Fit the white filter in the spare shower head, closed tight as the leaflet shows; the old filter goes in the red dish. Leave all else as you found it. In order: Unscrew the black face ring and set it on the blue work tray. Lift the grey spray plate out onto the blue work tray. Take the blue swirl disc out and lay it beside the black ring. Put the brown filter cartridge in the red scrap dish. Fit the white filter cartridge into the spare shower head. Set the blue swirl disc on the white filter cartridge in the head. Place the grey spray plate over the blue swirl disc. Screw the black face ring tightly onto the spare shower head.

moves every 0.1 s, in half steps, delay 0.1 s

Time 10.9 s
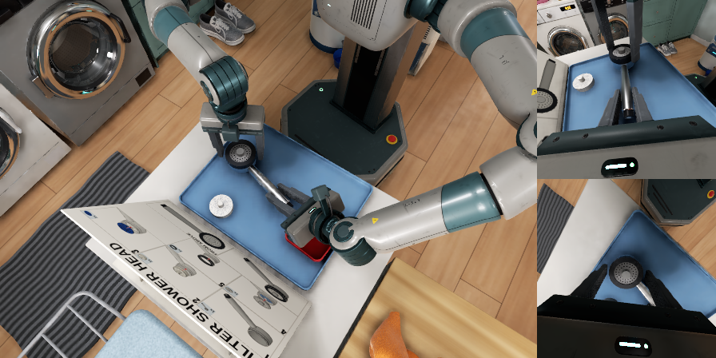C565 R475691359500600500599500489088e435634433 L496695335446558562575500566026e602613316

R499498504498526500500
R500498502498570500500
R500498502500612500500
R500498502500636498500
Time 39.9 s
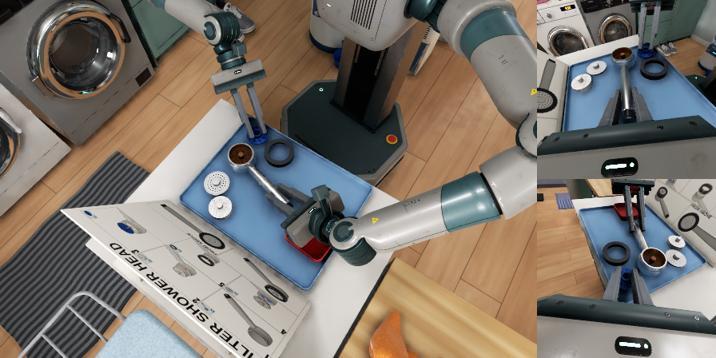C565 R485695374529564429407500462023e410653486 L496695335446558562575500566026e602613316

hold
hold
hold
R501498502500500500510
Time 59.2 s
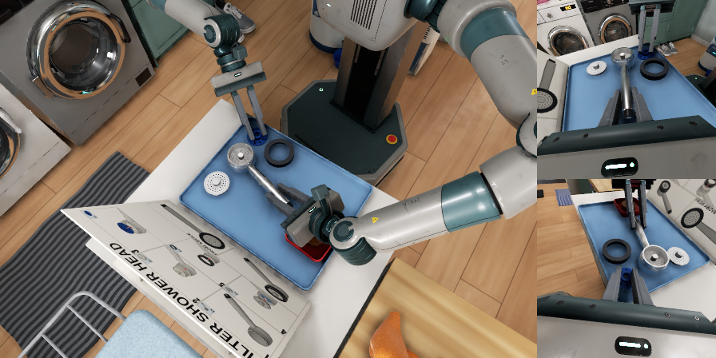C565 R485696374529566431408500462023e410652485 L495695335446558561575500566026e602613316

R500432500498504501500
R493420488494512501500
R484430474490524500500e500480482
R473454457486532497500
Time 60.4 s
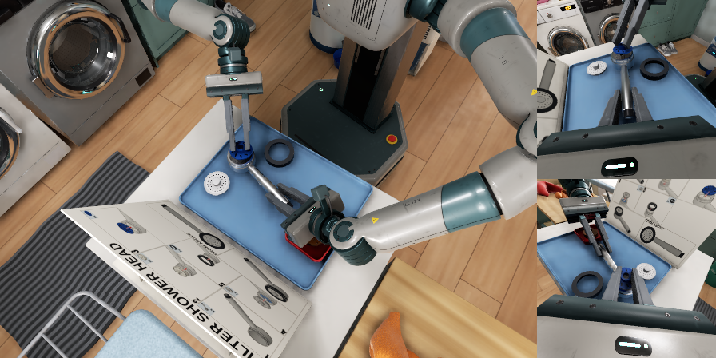C565 R475684356504554416400500495023e414657473 L495695335446558561575500566026e602613316

hold
R501504502
R502510500
R501512502
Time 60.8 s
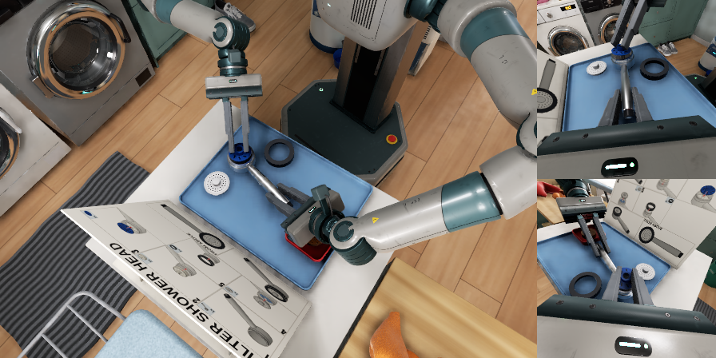C565 R475684356504554416400500495023e414658473 L495695335446558561575500566026e602613316

hold
R501504504
R501502506
R501504506502502500500
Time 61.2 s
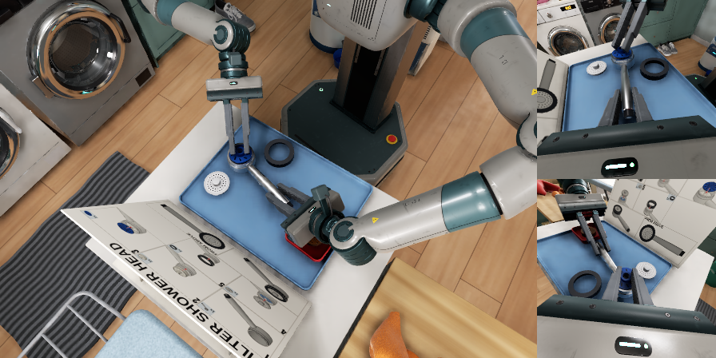C565 R475686356504554416400500495023e414659474 L495695335446558561575500566026e602613316

R499504506504502499500
R500504502510500500500
R500506500516500500500
R500508498520500501500
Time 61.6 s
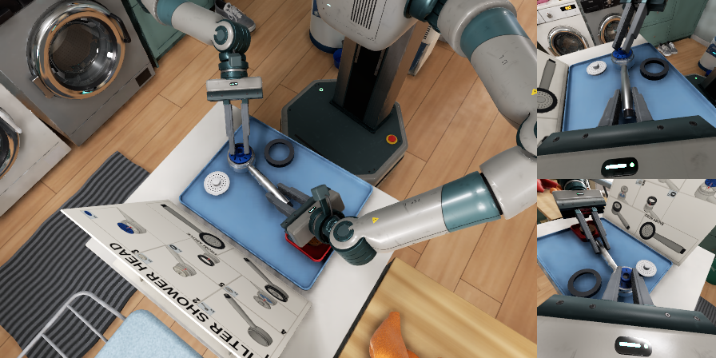C565 R475687357504558419400500496023e414657472 L495695335446558561575500566026e602613316

R500510498520500501500
R500514498514500501500
R502516500
R501514502
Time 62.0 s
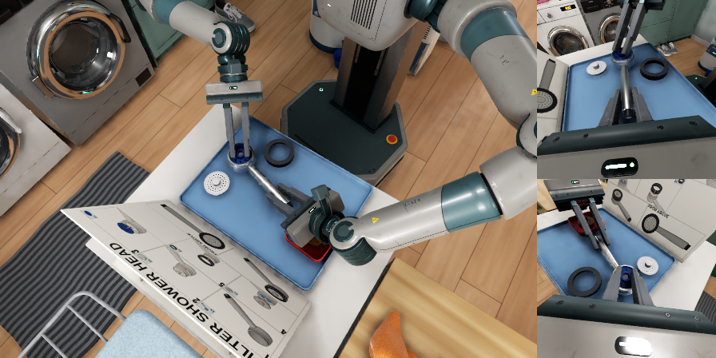C565 R475689356503565424400500496023e415653468 L495695335446558561575500566026e602613316

hold
R500502502500500500500
R500498502e498492501
hold
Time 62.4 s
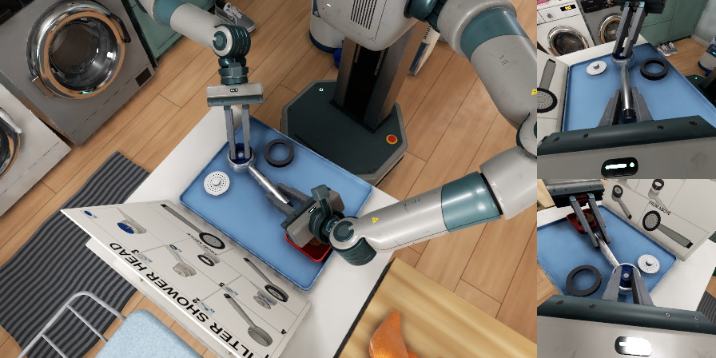C565 R475690356503566425400500496023e415654468 L495695335446558561575500566026e602613316

hold
hold
R501498502500500500510
R501498502500500500506
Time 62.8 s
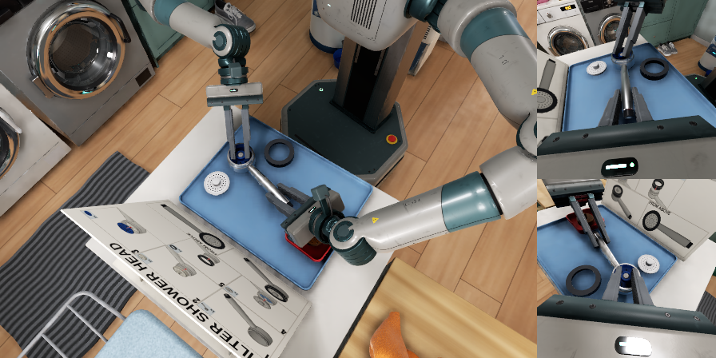C565 R475690356503566425400500496028e415653468 L495695335446558561575500566026e602613316

hold
hold
R500490502
R500474502
R491456502496498499500
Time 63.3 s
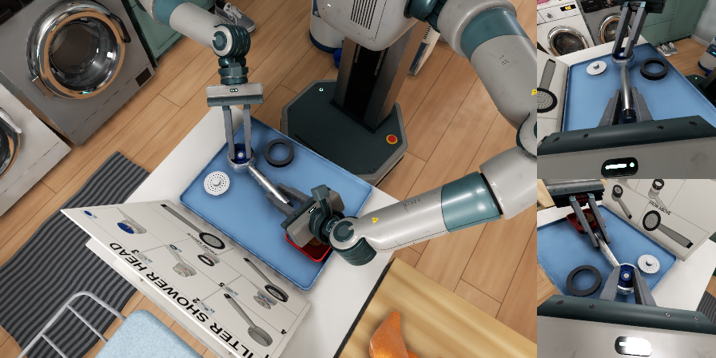C565 R475689356503566425400500496029e415652468 L495695335446558561575500566026e602613316

R478446499492496500500
R454460495486496499504
R430490492484494498500
R422518492484494498500e486530567
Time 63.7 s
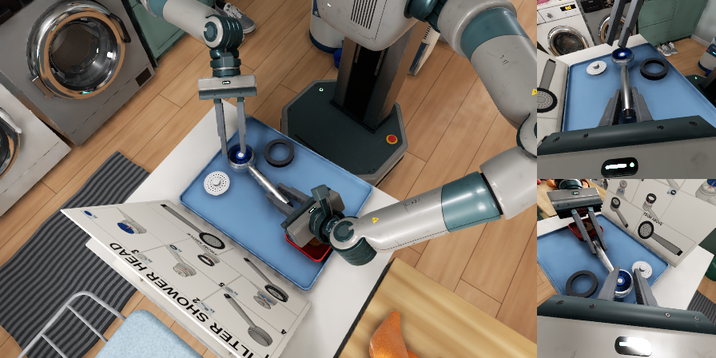C565 R469683355505561421400500493033e412651474 L496695335446558561575500566026e602613316

R426530491486496499500e488528561
R450524494490498500500e495526538
R472512497e497516522
hold
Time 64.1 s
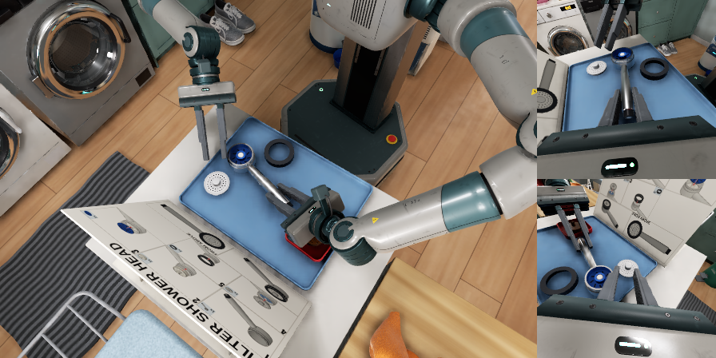C565 R459687353507556418400500491033e411655482 L496695335446558561575500566026e602613316

hold
hold
R503504486
R503512468
R507524446
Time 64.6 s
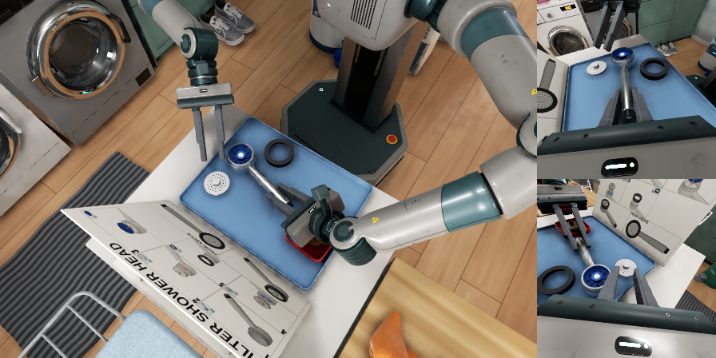C565 R459688352507556417400500491033e411656480 L496695335446558561575500566026e602613316

R507532436
R507530444
R505522460
R503510480
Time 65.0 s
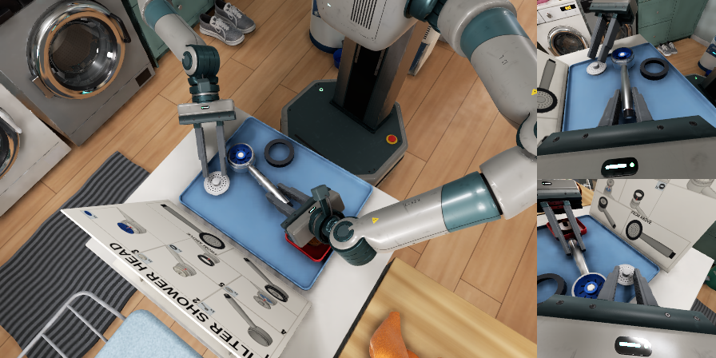C565 R460693342507556418400500491033e414659472 L495695335446558562575500566026e602613316

hold
hold
R500498502498500500468
hold
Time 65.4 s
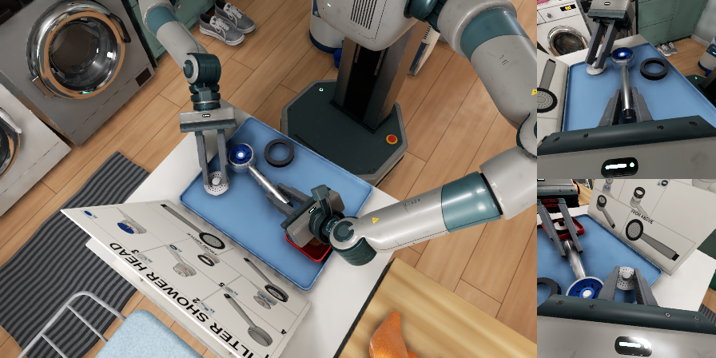C565 R460694341507556418400500492033e415660471 L496695335446558561575500566026e602613316

hold
hold
R500492502
R500464502e495470497
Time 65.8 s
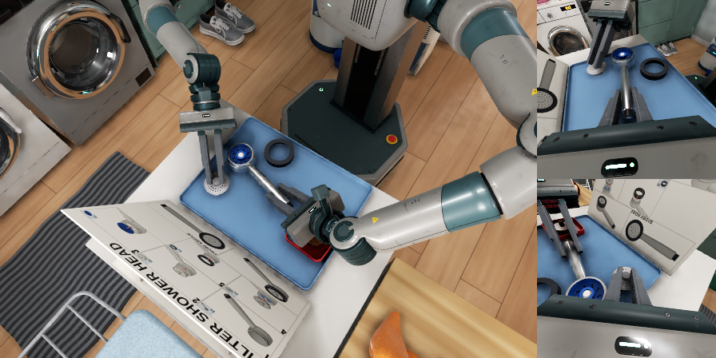C565 R460694341507556417400500491018e415660471 L496695335446558561575500566026e602613316

R504432507e493452494
R521416525494502501500e490462508
R544426549485504501500e493496521
R563452571480506499500e497534532
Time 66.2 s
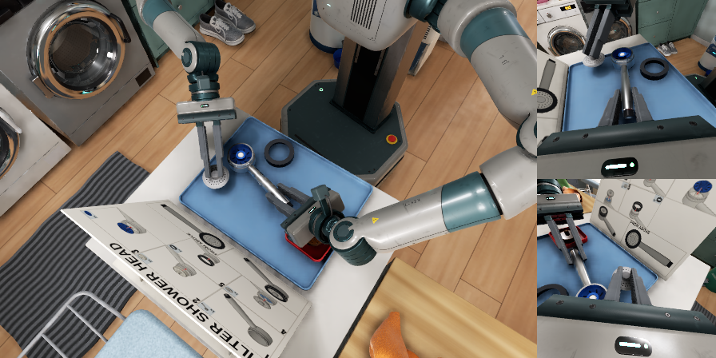C565 R463683344506553416400500492018e414655472 L496695335446558561575500566026e602613316

R571476581480506499500
R565496571484504498500
R551510555488502499500
R530510532
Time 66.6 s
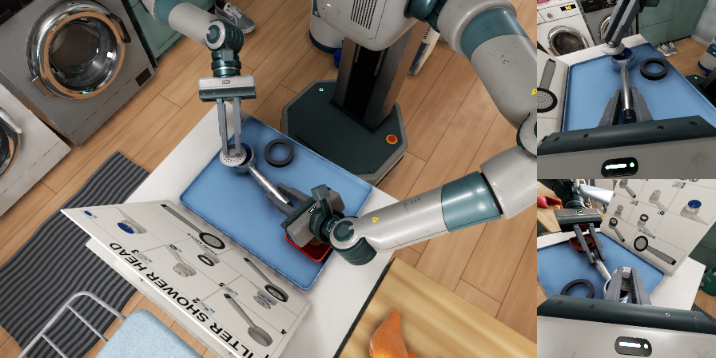C565 R473681355504545411400500495018e414664477 L496695335446558561575500566026e602613316

R515506516
R504500507
hold
hold
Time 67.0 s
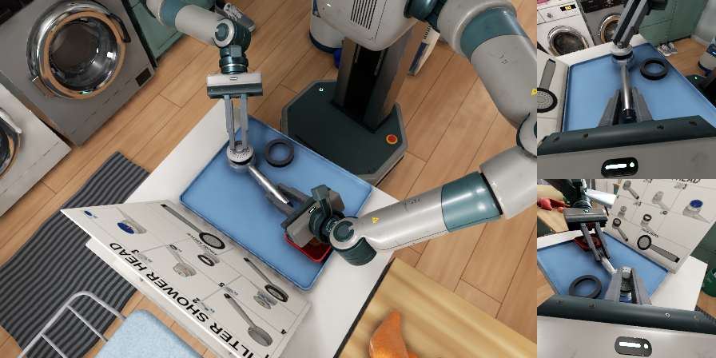C565 R475682357504543410400500495018e414666478 L496695335446558561575500566026e602613316

hold
R500504502
R500510502
R500512502
R501508502
R501504504
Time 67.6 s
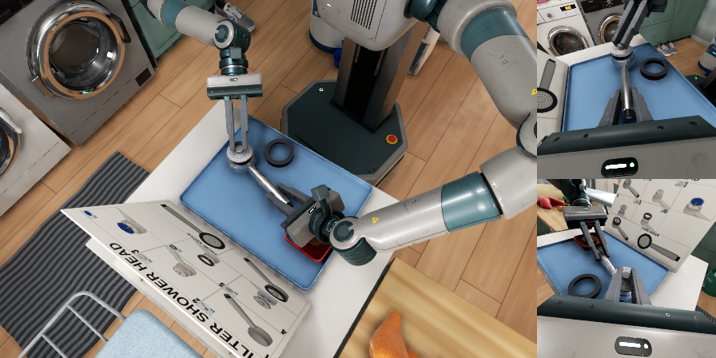C565 R475684357504543410400500495018e415668479 L496695335446558561575500566026e602613316

R501504506
R501504506502500499500
R501504506504500499500
R501502502510500500500
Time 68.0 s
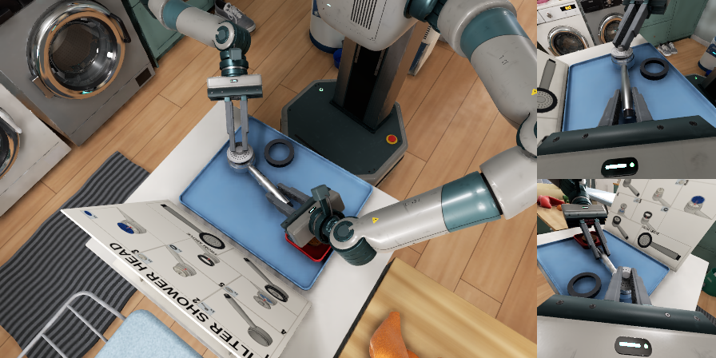C565 R475685357504544410400500495018e415668479 L496695335446558561575500566026e602613316

R502504500514500501500e494462480
R500504500518500500500
R500504498516502500500
R500502498514502501500
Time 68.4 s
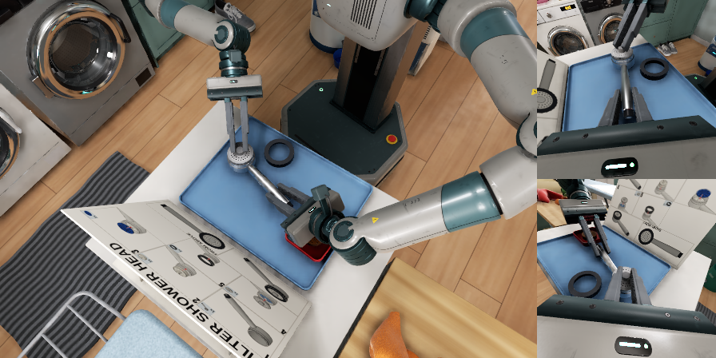C565 R475685357504551414400500495018e414662475 L495695335446558561575500566026e602613316

R500502498510500500500
R500500500506500501500
hold
hold
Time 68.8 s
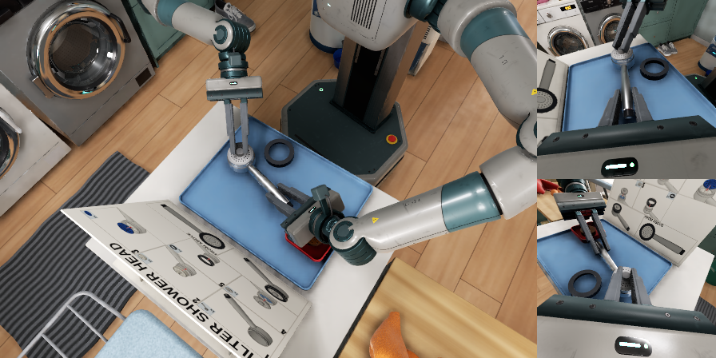C565 R475686357504556417400500496018e414659473 L496695335446558561575500566026e602613316

hold
R501500502500500500514
hold
hold
hold
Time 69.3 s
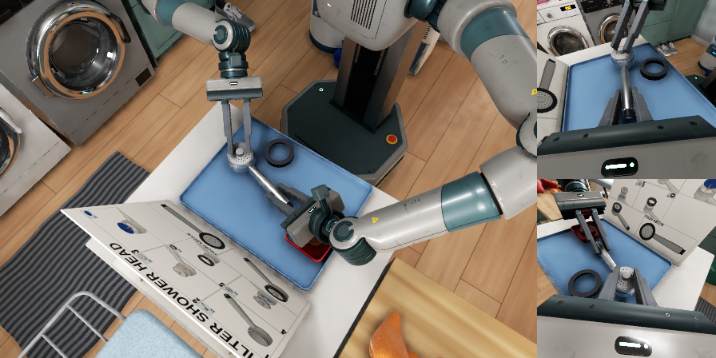C565 R475686357503556417400500496032e414659473 L495695335446558561575500566026e602613316

R500494502
R500490502500498502500
R501482502505488515500
R505474503516472539500
R511470505523454559540
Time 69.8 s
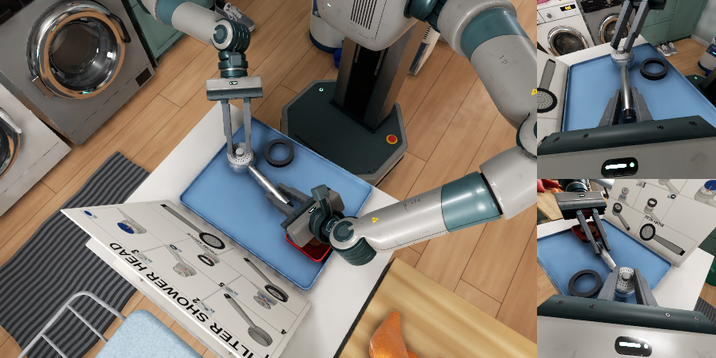C565 R475685357504557418400496493032e414655472 L495695335446558561575500566026e602613316

R521474507529444570540
R528480511530438571540e519358445
R532486512531434569521
R534490512532430565500
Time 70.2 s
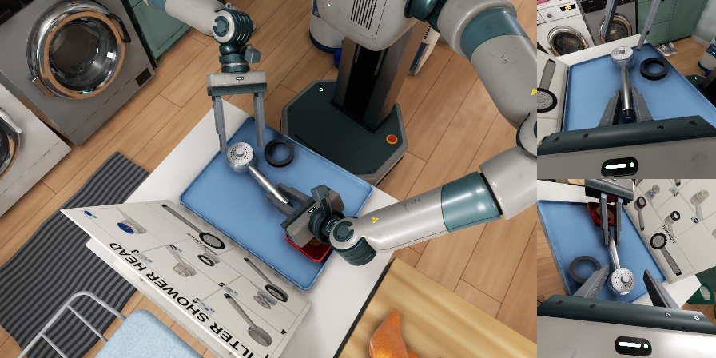C565 R478681357503570429416463460092e416632463 L495695335446558561575500566026e602613316

R534494512533426561500
R536496513531424559500
R536498513532422555500
R536500513531418551500
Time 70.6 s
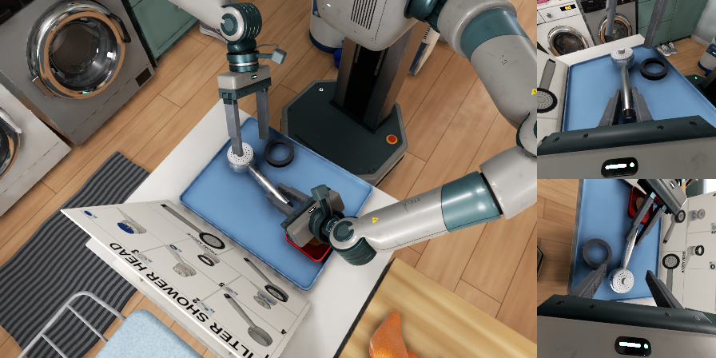C565 R484680359503583444457450425092e422616454 L495695335446558561575500566026e602613316

R534504512532416547500
R534506512531414542500
R534510512532412538500
R532514512533410535500e549484440
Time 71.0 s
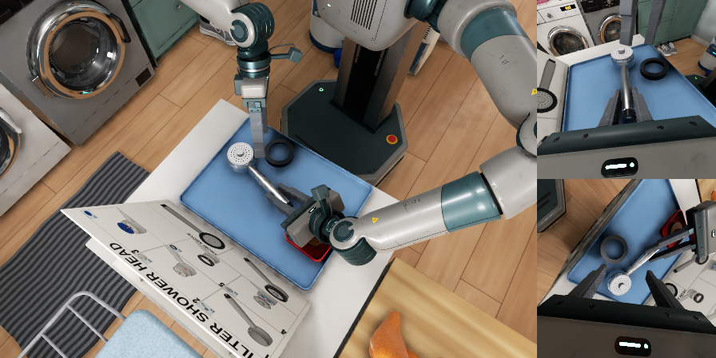C565 R490681360502592461510461408092e430609445 L496695335446558561575500566026e602613316

R530516511532408528500e547494441
R528518511533408524500
R528520511532406520500
R527524508531406516500
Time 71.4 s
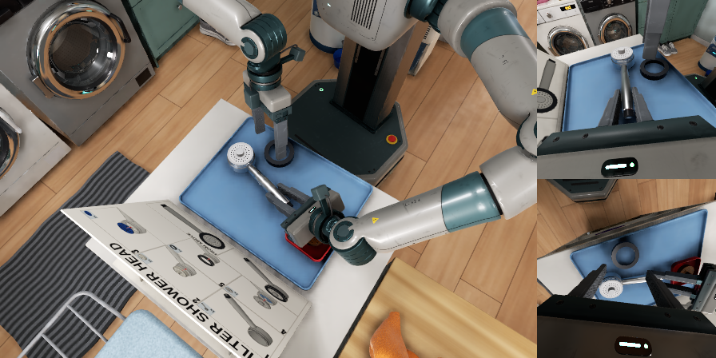C565 R495684362501598480560484422092e438608436 L496695335446558561575500566026e602613316

R525526508532406512500
R519522507527422506500
R513512507518450504500
hold
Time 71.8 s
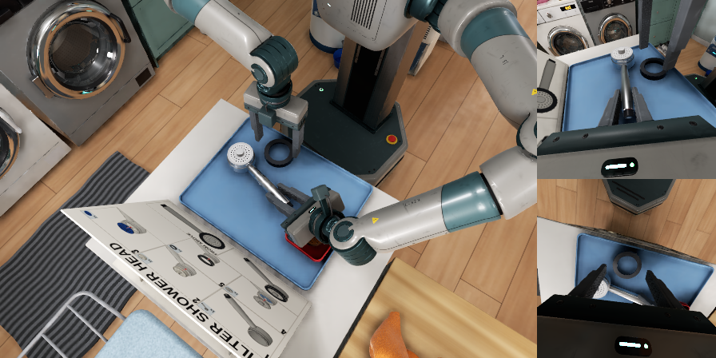C565 R498688362500600498591499459092e444613428 L496695335446558561575500566026e602613316

hold
hold
hold
R500512502
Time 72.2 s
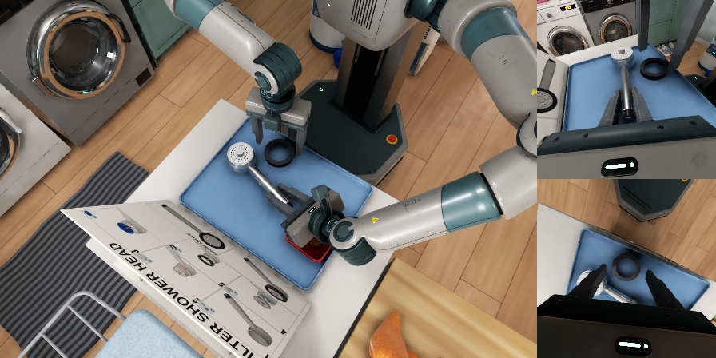C565 R499689363500600500593500465092e444613427 L496695335446558561575500566026e602613316

R500526502
R500542502
R500548502
R499542504
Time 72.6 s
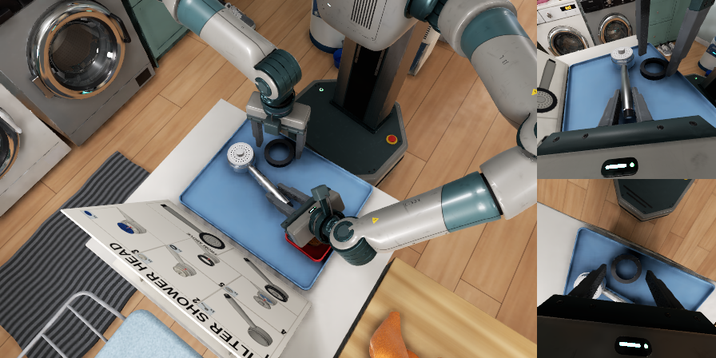C565 R499694363500600500593500464092e444616427 L496695335446558561575500566026e602613316

R499530504
R500516502
hold
hold
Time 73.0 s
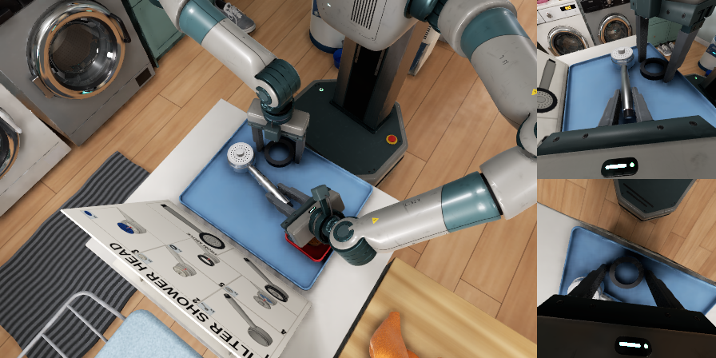C565 R499699363500600500593500464092e444619426 L496695335446558561575500566026e602613316

R500498502498500500460
R499498504498500500460
R499498504500500500460
R501498504500500500490
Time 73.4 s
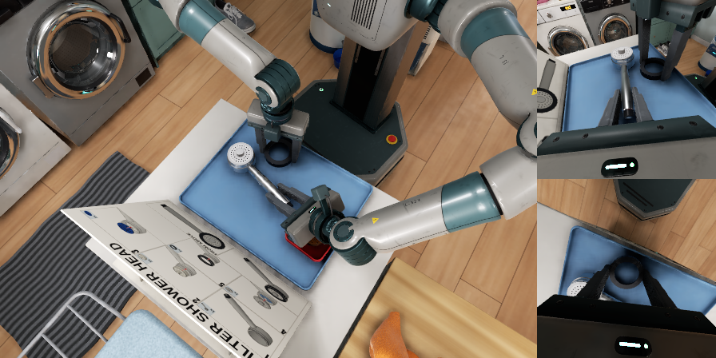C565 R498699363500600500593500464075e443619427 L496695335446558561575500566026e602613316

R501498502500500500490
R501498502500500500490
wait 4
R500462502
R498428501500498500500e504460507
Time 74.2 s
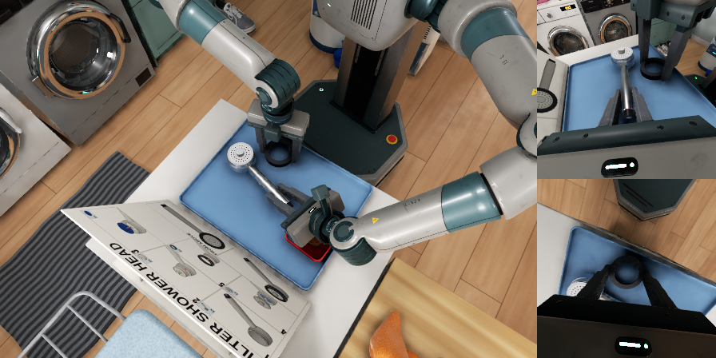C565 R499699363500600500593500464075e444619427 L496695335446558561575500566026e602613316

R484402498504486499500e508448508
R466406496511474498500
R434432491515464497500
R409460485517462498500
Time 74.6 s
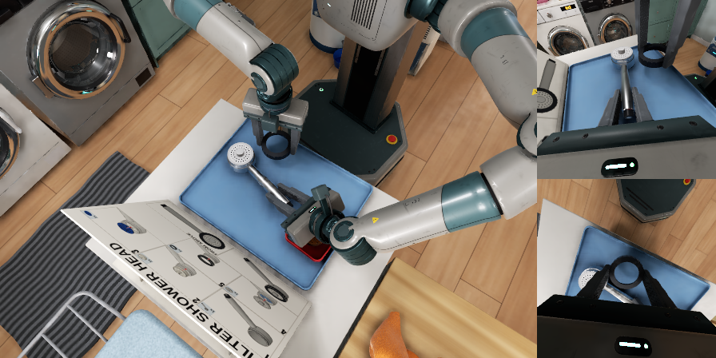C565 R496685362500600503596501473075e444611428 L496695335446558561575500566026e602613317

R394486481517462498500
R395500481517464498500
R421518487513472499500
R452530495506482499500
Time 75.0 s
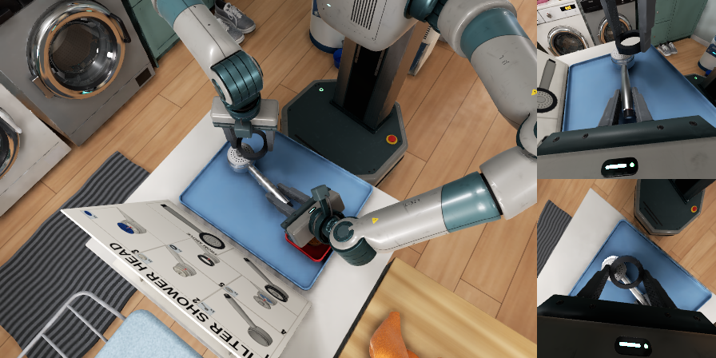C565 R479682359501599514600500494075e444615427 L496695335446558562575500566026e602613316

R478528499
hold
R498504501
hold
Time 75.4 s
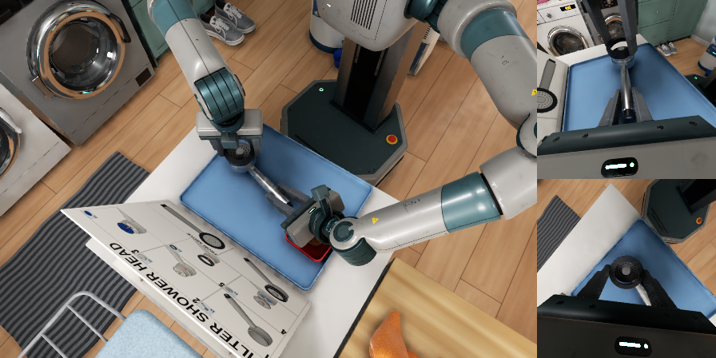C565 R475686358500599515600500500075e443618427 L496695335446558561575500566026e602613317

hold
R500506502
R500512502
R500514502
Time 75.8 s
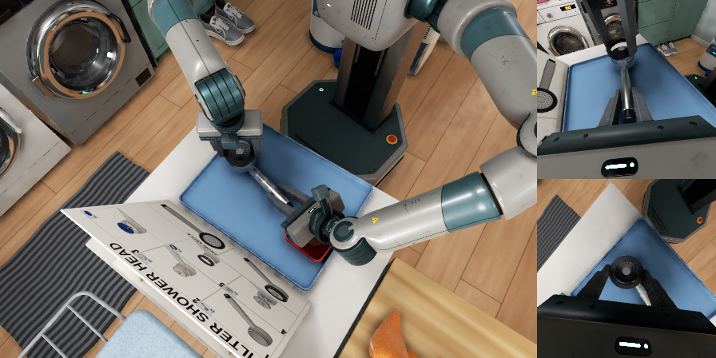C565 R475687358500599515600500499075e443618427 L496695335446558561575500566026e602613317

R501510504
R501506506
R501504506
R501504506
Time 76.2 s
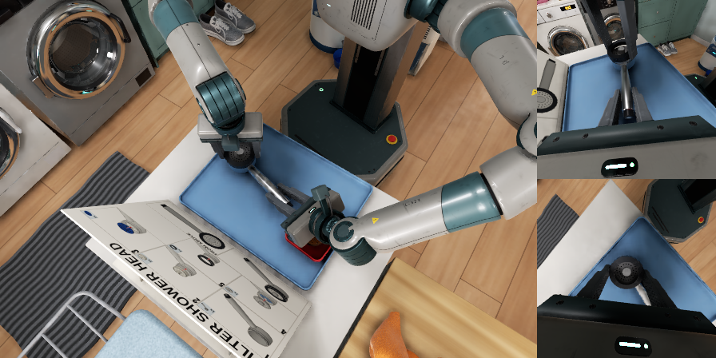C565 R475689358500599515600500499075e443619427 L496695335446558561575500566026e602613317

R501504506498500500500
R499504506494500501500
R499502506487500501500
R499502504484500500500
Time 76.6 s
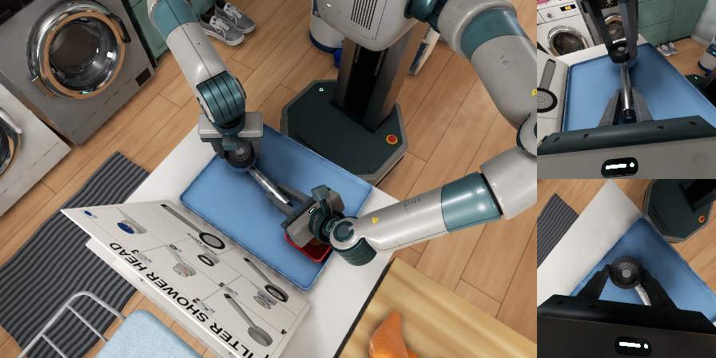C565 R475690359500599512600500499075e441619429 L496695335446558561575500566026e602613316

R501502504482500500500
R500502502482500498500
R500502500486500499500
R500502500490500500500
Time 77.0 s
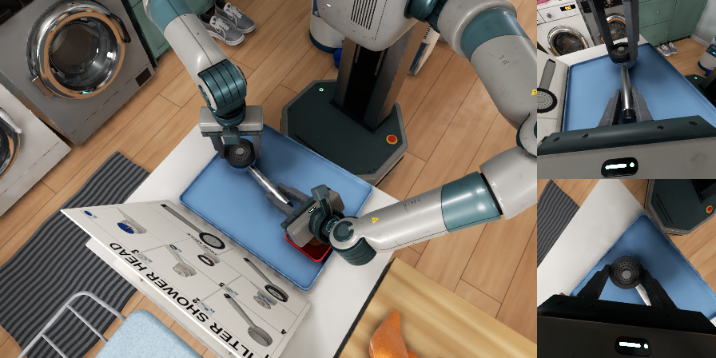C565 R475691358500600502600500499075e436619434 L495695335446558561575500566026e602613317

hold
hold
hold
R500500502498546500500e502492499
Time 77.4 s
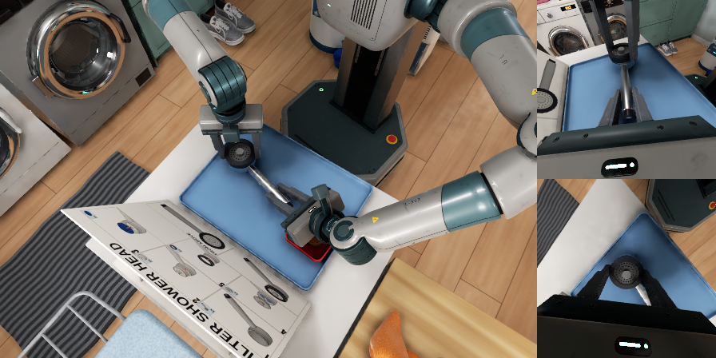C565 R475691358500600501600500499075e436619434 L495695335446558561575500566026e602613316

R500500502498592500500
R500500502498630500500
R500500502498642500500
R500500502498646500500
